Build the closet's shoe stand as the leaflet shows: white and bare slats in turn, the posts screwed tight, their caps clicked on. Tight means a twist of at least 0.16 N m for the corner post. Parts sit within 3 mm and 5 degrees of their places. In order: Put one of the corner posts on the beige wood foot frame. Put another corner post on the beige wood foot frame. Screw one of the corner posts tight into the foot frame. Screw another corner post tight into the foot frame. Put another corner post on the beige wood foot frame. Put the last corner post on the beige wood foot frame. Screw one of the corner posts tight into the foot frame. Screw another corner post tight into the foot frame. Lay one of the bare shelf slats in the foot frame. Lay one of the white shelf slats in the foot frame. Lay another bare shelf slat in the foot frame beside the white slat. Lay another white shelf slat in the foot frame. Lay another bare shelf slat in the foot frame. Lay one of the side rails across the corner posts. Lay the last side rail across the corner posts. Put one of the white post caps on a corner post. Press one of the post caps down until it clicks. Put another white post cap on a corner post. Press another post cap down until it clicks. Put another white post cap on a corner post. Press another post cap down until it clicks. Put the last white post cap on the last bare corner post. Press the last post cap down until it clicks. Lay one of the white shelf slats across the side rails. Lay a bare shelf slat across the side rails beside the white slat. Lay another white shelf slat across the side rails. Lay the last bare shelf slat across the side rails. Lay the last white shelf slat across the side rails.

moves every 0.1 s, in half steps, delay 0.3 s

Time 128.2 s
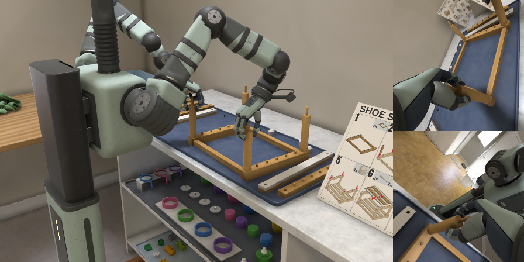C521 R539611536499600500413499451027t513519604i520559606m505560605r492534555e510527537 L495611604500600500400500494022t513477605i520443605m506442605r492466555e420523631

Rt501511497i499493498m500495498r500500499 L500498500500524500500t503472488i498516495m500515494
R500500500501502498500t502522492i499488495m500490495r500500498 L500498500500530500500i498515495m500515494r500500498
R501500498501508498500t503530487i498484494m499486493r500500497 L500498500500532500500r500500498e487526530
R499500497500516500500 L500498500500532500500r500500498
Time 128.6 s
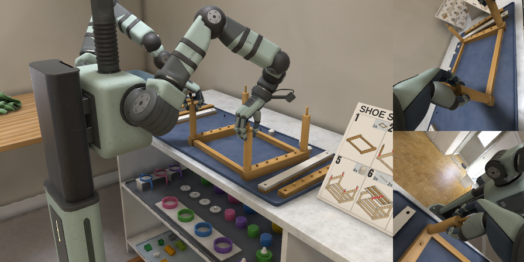C521 R539611536499600500413499451021t513522605i520556606m505556606r492534555e510527537 L495612604500600500400500506018t514475604i520445605m505444605r492466552e418525634

R498500499500524500500i497483494m499486494r500500498 L500498500500532500500
R499500497500530500500t504528488m500486494r500500498 L499498497500532500500r500500498
R499500497500532500500r500500498 L499498497500532500500
R498500499500532500500e518490457 L501498498500532500500
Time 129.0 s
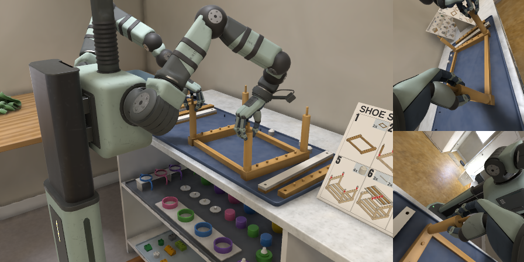C521 R539611537500600500408500461018t512525604i520555605m504555605r492534552e512526533 L495612604500600500405500530018t514475604i520445605m505445605r492466550e415530639

R499500497501532498500r500500498 L501496498500532500500t501472487m499514494r500499499
R499500497501532498500 L501496498501532498500
R499500497500532500500 L501498498500532500500
R498502499500530500500t505528488r500501498 L501498498500530500500
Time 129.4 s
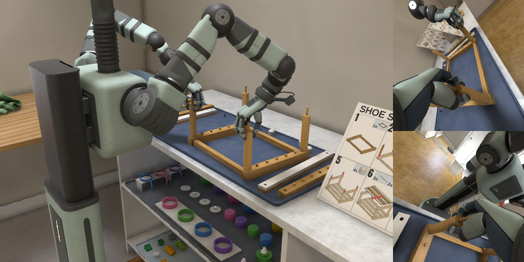C521 R539611536500600500401500484018t512524604i520555605m504555605r492534550e516524525 L495611604500600500415500552018t514475604i520445605m505445605r492466548e416532641

R499502497500522500500 L501496498500522500500r500499499
R499500497500500500500 L499498497500500500500
L499500497
R498500499t507528488r500501500
